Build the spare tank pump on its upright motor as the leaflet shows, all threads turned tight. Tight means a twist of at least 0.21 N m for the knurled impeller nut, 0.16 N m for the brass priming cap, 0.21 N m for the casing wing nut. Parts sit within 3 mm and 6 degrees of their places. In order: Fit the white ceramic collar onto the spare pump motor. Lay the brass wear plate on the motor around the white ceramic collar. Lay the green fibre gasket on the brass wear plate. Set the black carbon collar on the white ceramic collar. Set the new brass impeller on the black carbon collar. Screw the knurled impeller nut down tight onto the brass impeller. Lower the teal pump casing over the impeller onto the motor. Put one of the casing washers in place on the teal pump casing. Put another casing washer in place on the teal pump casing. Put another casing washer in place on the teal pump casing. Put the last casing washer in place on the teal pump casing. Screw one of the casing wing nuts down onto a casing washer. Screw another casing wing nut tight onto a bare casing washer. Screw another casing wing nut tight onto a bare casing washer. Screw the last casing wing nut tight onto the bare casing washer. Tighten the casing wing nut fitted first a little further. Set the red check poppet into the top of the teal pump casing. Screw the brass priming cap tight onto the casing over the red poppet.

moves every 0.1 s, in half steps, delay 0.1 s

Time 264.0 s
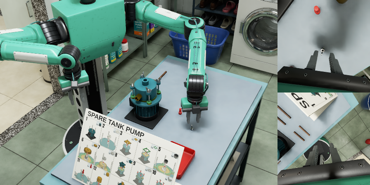C537 R429712522499600500409500458032e338651540 L551760538500600501600500507032e561690629

R502498504
hold
hold
L497516501498510499500
L495534497500518500500
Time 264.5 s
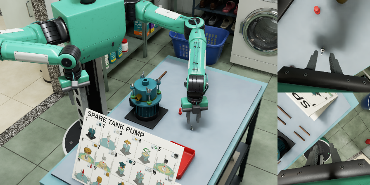C537 R429712522500600500409500458032e338651540 L551761538500600501600500506032e561690629

L497544498500514500500
L498540499500506500500
L499534502
L498526503e492512494
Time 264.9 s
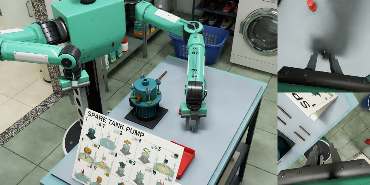C537 R429712522499600500409500458032e338651540 L550770537500600501600500498032e559694628

L501512503
hold
L501502503500502500500
L501502503500502500475
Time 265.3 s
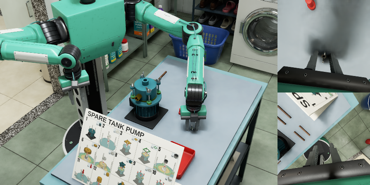C537 R429711522500600500409500458032e338651540 L550772537500600501600500498032e559695627

hold
hold
hold
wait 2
L499474504
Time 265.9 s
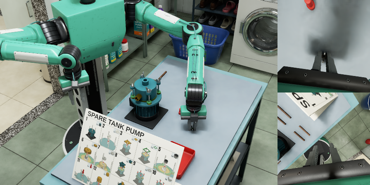C537 R429712522500600500409500458032e338651540 L550772537500600500600500497013e559695627

L498442503500498500500
L492406504498492499500
R499496504e505500496 L483386510500486500500e507442507
Re507494497 L473376515500476500500e503434507
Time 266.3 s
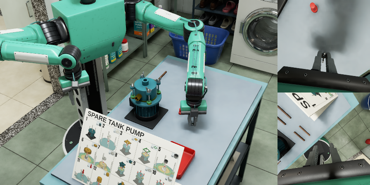C537 R429712522499600500409500458032e338651540 L550762537500600500600500499013e560690629

L460380519500464500500e503438507
L446388521500454500500e500442510
L437394525499446502500e497442505
L428402531501436503500e494442505
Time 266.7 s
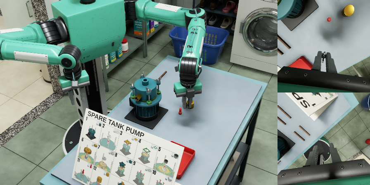C537 R429712522499600500409500458032e338651540 L543740539501600500598499519013e562677631

L419412537502426501500
L411422538500420500500
L406434537500418500500
L406446537499418502500e482456495
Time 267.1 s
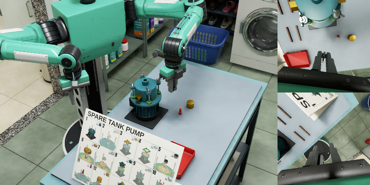C537 R429711522499600500409500458032e338651540 L525718547501600500573500568013e561664633

L406456537499416502500e478456492
L408466539501416503500e475460490
L408476539501416503500e474462489
L409488537500418500500
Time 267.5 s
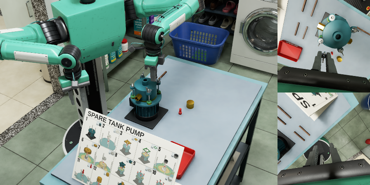C537 R429712522499600500409500458032e338651540 L505709554500600500522500598013e557655632

L415498536500422500500
L428514531499434502500
L444526525499450502500
L468534515500470500500
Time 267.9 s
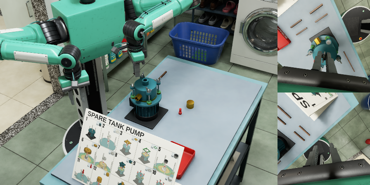C537 R429711522500600500409500458032e339651540 L488709561500600500468500595013e551648630

L487534508500486500500
L499520504
L502506504
hold
